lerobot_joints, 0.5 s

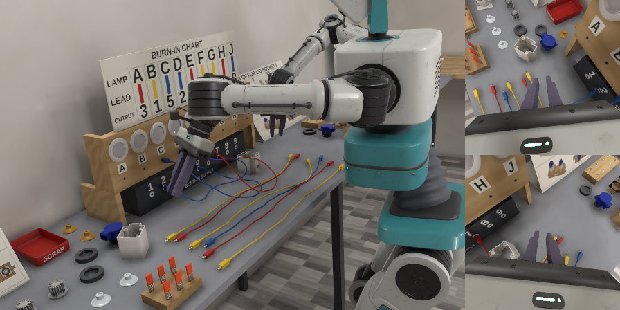R joints 108 39 -121 117 69 -89 -41, 473 -279 895, 32 -46 -83, -86 -51 -5, 20. L joints 98 29 -109 93 -113 90 -52, 565 236 893, 32 43 -85, 86 -50 8, 20. Torso joints 333. Base. Camera -138 1121 1393, 47 -81 -35, -88 -46 -11
{"right_j1.pos": 108.2, "right_j2.pos": 38.5, "right_j3.pos": -120.9, "right_j4.pos": 117.1, "right_j5.pos": 68.7, "right_j6.pos": -89.5, "right_j7.pos": -40.8, "right_grip.pos": 15, "left_j1.pos": 97.8, "left_j2.pos": 28.7, "left_j3.pos": -109.0, "left_j4.pos": 92.8, "left_j5.pos": -112.6, "left_j6.pos": 89.7, "left_j7.pos": -52.4, "left_grip.pos": 15, "t1.pos": 333.5, "forward.pos": 0.0, "left.pos": 0.0, "turn_left.pos": 0.0}

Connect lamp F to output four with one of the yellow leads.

{"right_j1.pos": 101.2, "right_j2.pos": 39.0, "right_j3.pos": -123.3, "right_j4.pos": 112.3, "right_j5.pos": 69.8, "right_j6.pos": -92.2, "right_j7.pos": -29.1, "right_grip.pos": 15, "left_j1.pos": 91.8, "left_j2.pos": 28.3, "left_j3.pos": -111.5, "left_j4.pos": 82.4, "left_j5.pos": -110.6, "left_j6.pos": 93.6, "left_j7.pos": -44.4, "left_grip.pos": 15, "t1.pos": 334.2, "forward.pos": -0.2, "left.pos": 0.0, "turn_left.pos": 0.0}
